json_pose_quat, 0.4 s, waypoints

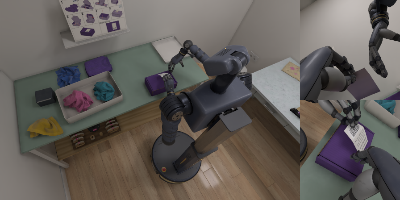R 542 -140 959, -9 -17 -98, -1 98 -17, 96, tips 15 -12 123, 21 104 125, 4 106 125, -13 107 121, -28 104 102. L 481 -14 972, 95 -17 -27, -27 4 -96, 0, tips 15 -44 123, 21 -55 125, 4 -56 124, -12 -52 121, -28 -54 109. Base. Camera -228 527 2001, 46 -26 -85, -41 -91 6
{"right": {"position": [0.542, -0.140, 0.959], "rotation": [0.046, 0.000, -0.995, 0.087], "gripper": 0.096, "thumb": [0.015, -0.012, 0.123], "index": [0.021, 0.104, 0.125], "middle": [0.004, 0.106, 0.125], "ring": [-0.013, 0.107, 0.121], "little": [-0.028, 0.104, 0.102]}, "left": {"position": [0.481, -0.014, 0.972], "rotation": [0.386, -0.514, 0.611, -0.462], "gripper": 0.000, "thumb": [0.015, -0.044, 0.123], "index": [0.021, -0.055, 0.125], "middle": [0.004, -0.056, 0.124], "ring": [-0.012, -0.052, 0.121], "little": [-0.028, -0.054, 0.109]}, "base": [0.000, 0.000, 0.000]}

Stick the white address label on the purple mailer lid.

{"right": {"position": [0.542, -0.141, 0.959], "rotation": [0.045, -0.002, -0.995, 0.086], "thumb": [0.015, -0.013, 0.123], "index": [0.021, 0.105, 0.124], "little": [-0.028, 0.104, 0.103]}, "left": {"position": [0.488, -0.015, 0.955], "rotation": [0.390, -0.517, 0.608, -0.460], "thumb": [0.016, -0.054, 0.120], "index": [0.020, -0.045, 0.121], "middle": [0.005, -0.051, 0.122]}}
